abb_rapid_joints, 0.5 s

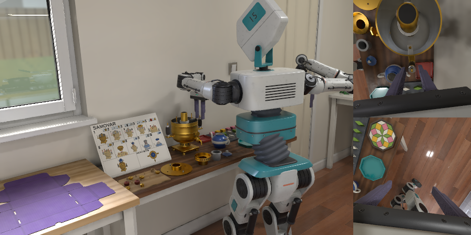R joints 137 100 -104 143 -67 115 -73, 220 -360 299, 0 0 -100, -85 -53 0, 128. L joints 95 15 -99 58 98 -86 -26, 587 111 198, 0 0 -100, 93 36 0, 40. Torso joints 357. Base. Camera -1276 957 730, 91 -33 -25, -35 -93 -4
T_ROB_R: MoveAbsJ [137.2,100.2,-104.0,142.7,-67.3,115.1,-73.2], vmax, fine, tool0;
T_ROB_R: g_MoveTo 128.0;
T_ROB_L: MoveAbsJ [94.9,14.7,-98.8,58.3,97.9,-86.0,-26.0], vmax, fine, tool0;
T_ROB_L: g_MoveTo 40.2;
Set_torso [357.0];
Set_base [0.0,0.0,0.0];

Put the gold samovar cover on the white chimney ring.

T_ROB_L: g_MoveTo 66.2;
